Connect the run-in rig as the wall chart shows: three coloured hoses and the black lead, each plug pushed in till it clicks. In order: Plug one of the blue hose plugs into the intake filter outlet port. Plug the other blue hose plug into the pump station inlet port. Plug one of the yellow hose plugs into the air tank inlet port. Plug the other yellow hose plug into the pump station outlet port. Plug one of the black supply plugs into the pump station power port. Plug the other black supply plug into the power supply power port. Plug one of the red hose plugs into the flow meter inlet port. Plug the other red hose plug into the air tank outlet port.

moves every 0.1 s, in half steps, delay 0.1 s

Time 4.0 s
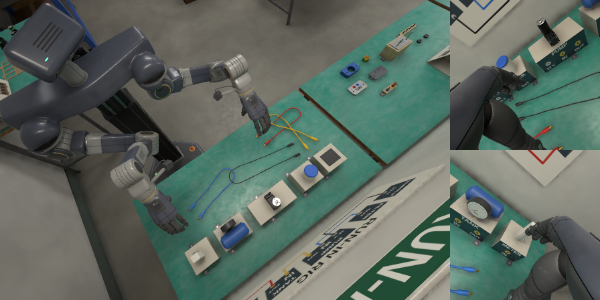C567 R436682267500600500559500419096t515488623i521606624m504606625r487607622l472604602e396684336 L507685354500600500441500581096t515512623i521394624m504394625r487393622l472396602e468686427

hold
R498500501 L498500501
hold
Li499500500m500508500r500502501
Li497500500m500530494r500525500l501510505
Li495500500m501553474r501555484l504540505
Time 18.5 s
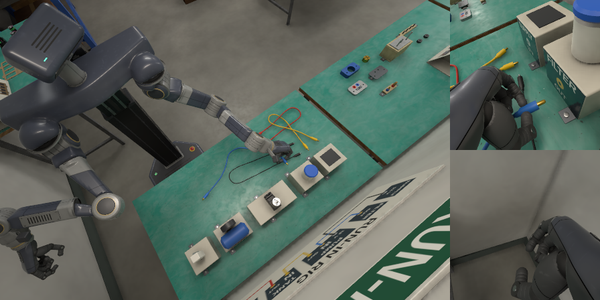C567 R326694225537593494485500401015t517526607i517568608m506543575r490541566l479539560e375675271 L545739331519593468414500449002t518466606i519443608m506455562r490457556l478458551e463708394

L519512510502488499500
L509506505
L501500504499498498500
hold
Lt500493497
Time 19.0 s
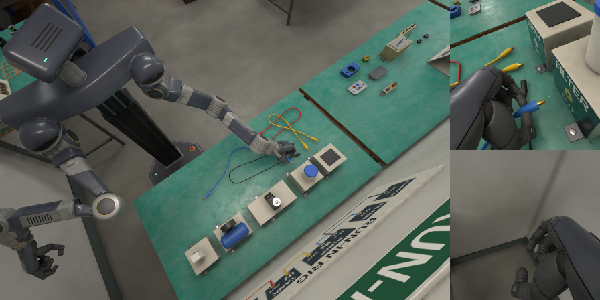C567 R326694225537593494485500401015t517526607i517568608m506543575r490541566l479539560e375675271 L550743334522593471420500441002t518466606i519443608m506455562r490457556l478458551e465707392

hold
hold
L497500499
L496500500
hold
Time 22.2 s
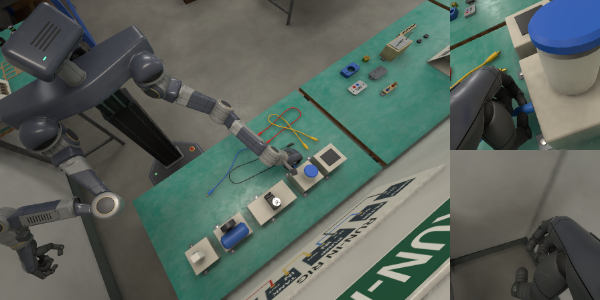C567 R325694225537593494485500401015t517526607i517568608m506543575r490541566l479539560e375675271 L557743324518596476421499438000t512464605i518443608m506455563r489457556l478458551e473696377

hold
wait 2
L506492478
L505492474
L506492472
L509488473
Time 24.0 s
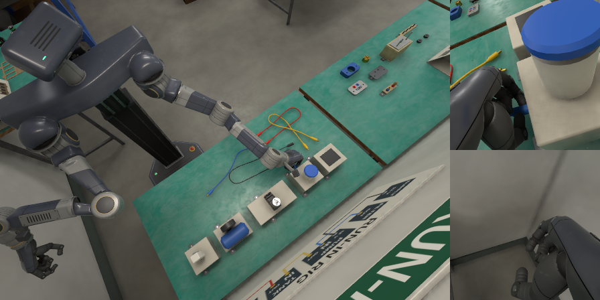C567 R325694225537593494485500401015t517526607i517568608m506543575r490541566l479539560e375675271 L558743323519596478424500435000t508463604i518443608m506455563r489457556l478458551e474695374

hold
L504494483497512499500
L503494490497520499500t510482489i505520486
L500496496499520498500t503493497i501508496
L499496496499516498500t499501500i500499500
L499496496500512500500t499502500i500498500
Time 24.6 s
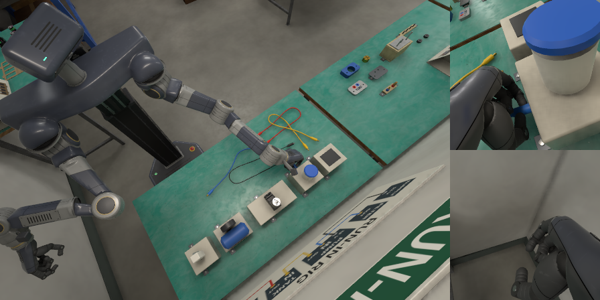C567 R325694225537593494485500401015t517526607i517568608m506543575r490541566l479539560e375675271 L558743323517595475418499442000t509463604i518443609m506455563r489457556l478458551e473698378

L497498499500506500500t499504500i500498500
L486500514494498496500t500504499i500497499
L473500530488494492500t510497500i501506497m500502511r501503510l501502509
L474498532491496493500t511486495i503516491m500502509r501503508l501502507
L482496520t510477489i505523485m500501504r500501504l501501503
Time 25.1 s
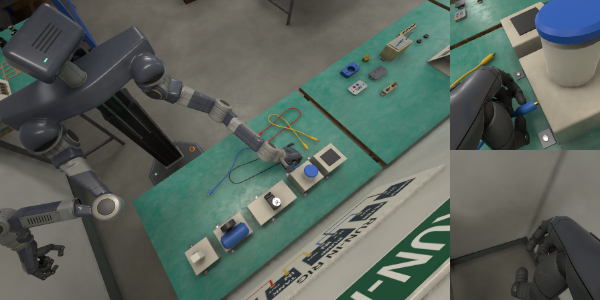C567 R326695225537593494485500401015t517526607i517568608m506543575r490541566l479539560e375675271 L555743325519594470417500444005t510467604i518439608m506456565r490458557l478459552e469703384

Lt506477486i505522484m500500497r500500497l500500498
Lt503482489i503518487m500500497r500500497l501500498
Lt503487492i503514491m500500497r500500497l501499498
Lt503488493i503513492m500500497r500499497l501499498
Lt503485491i503516490
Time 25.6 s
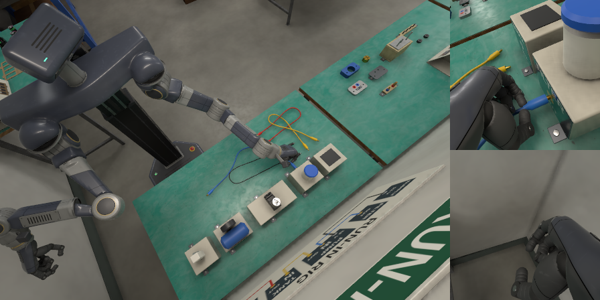C567 R326694225537593494485500401015t517526607i517568608m506543575r490541566l479539560e375675271 L553743328520593470417500444000t517462605i519444607m506457568r490460560l479460555e467705387

Lt503489494i503513493m500500497r500499497l500500498
L499496498500498500500t503487493i503514492m500499498l500500498
L500496496500496500500t503484490i504517489m500499498
L503496490499494498500t504481488i505519486m500499499r499499499l500499499
L505496485499494498500t504479486i505521484m500499499
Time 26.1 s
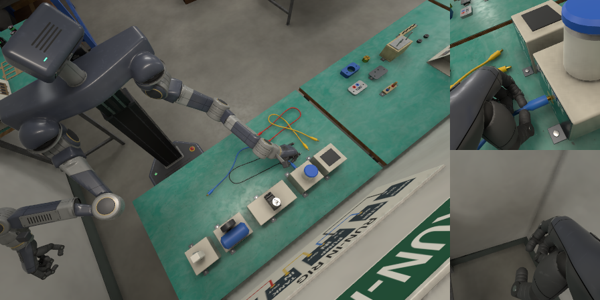C567 R326694225537593494485500401015t517526607i517568608m506543575r490541566l479539560e375675271 L553743328521593470418500443000t517462605i519444608m506456564r490458557l479459552e467705386

L507496480500494500500t505477484i506523482r499499499
L508494477500494500500t506476483i506524481
L507494474497496499500
L508492471497496497500r500499500
L508492467499496496500
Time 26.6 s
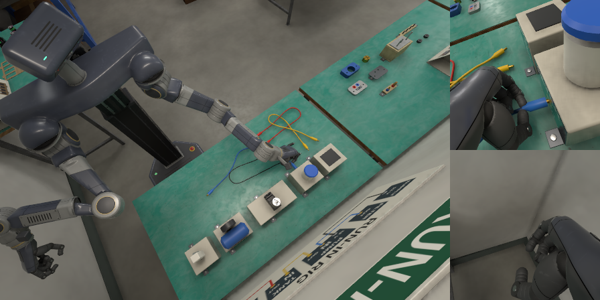C567 R326694225537593494485500401015t517526607i517568608m506543575r490541566l479539560e376675271 L554744327522593472423499437000t514461605i519444608m506455563r490457556l478458551e469703383

L509490464499498498500
L508488467499498498500
L509488464499500496500
L509488464499502496500
hold
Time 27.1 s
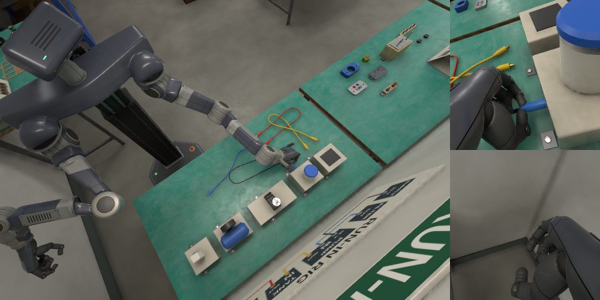C567 R325694226537593494485500401015t517526607i517568608m506543575r490541566l479539560e376675271 L555744326524593474427499432000t513460605i519444608m506455563r490457556l478458551e470701379

hold
L508490476499514498500
L504490483499522498500t509478484
L500492489499524496500t507485490i504517488m500500502r500501502l500501501e498506529
L499492492499524498500t505499498i501502496m500501506r500503504l501501503
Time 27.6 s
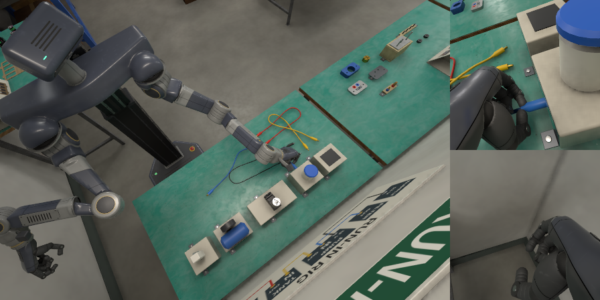C567 R325694225537593494485500401015t517526607i517568608m506543575r490541566l479539560e375675271 L555744326523593472424499435000t513460605i519444608m506455563r490457556l478458551e469702381

L499492492t504511502i499490499m500503509r500502508l500501505
L498492490t503513503i498488500m500501505r500501505l500501504
Lt502514503i498489500m500502504r500500503
L496496501t500506501i499494501m500499504r500500502l500500502
L494486507500502500500t500501499i500499500r500500502
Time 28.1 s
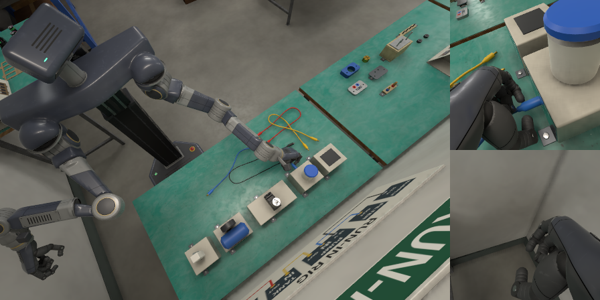C567 R325695225537593494485500401015t517526607i517568608m506543575r490541566l479539560e375675271 L555743324521593469417500444013t517473607i517433607m506457570r490459563l478460556e469703384

L490476506i500502500r500500502
L468468500500506500500r500500502l500500502
L445462492500514500500i500501500
L423466485500522500500l501500501
L408476480500528500500l501501501e466530528
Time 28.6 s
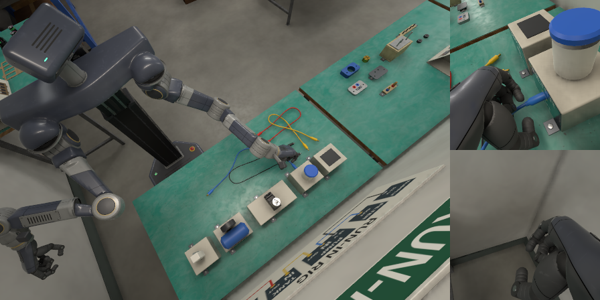C567 R326694225537593494485500401015t517526607i517568608m506543575r490541566l479539560e375675271 L548736324519593468414500448014t517474606i517432607m506457574r490459566l478460559e467705388

L405484482500534500500e463530532
L409488482500538500500e462528530
L412492483500538500500e461526526
L414494484500540500500e460524524
L414494484500540500500e461522520
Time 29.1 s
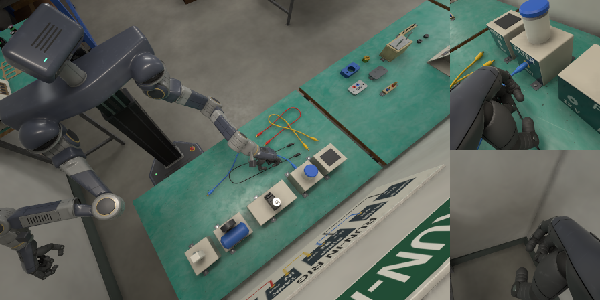C567 R325694225537593494485500401015t517526607i517568608m506543575r490541566l479539560e375675271 L523732319509593464403501477014t517474606i517432608m506457574r490459566l479461560e456714396

L414494482498538501500e462520517
L414494482499538503500
L414492484501540502500
L414492484500540500500
L414494484500540500500e469510510
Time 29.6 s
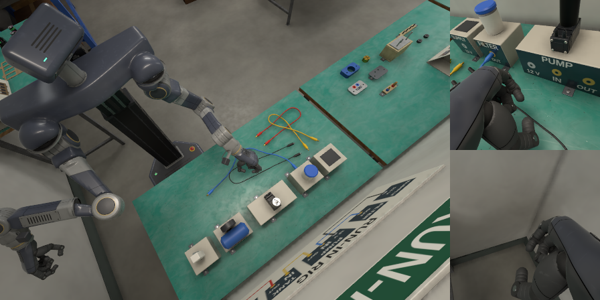C567 R325694225537593494485500401015t517526607i517568608m506543575r490541566l479539560e375675271 L499730314495593463401500515014t517474606i517432608m506457574r490459566l479461560e445719401

L414494484500538500500e476508510
L414492482500538500500e480506508
L414494482498540501500e483506505
L414494484498540501500e486504503
L416494484500538500500e494502502
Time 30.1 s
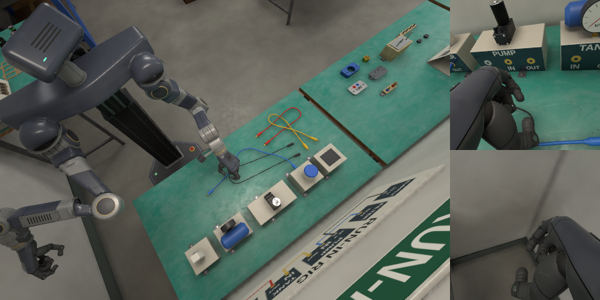C567 R325695225537593494485500401015t517526607i517568608m506543575r490541566l479539560e375675271 L476729309482593467413501550014t517474606i517432608m506457574r490459566l479461560e437722403

L421492486500534500500
L440494489501526502500
L461496494501518502500
L482500498
L494500500
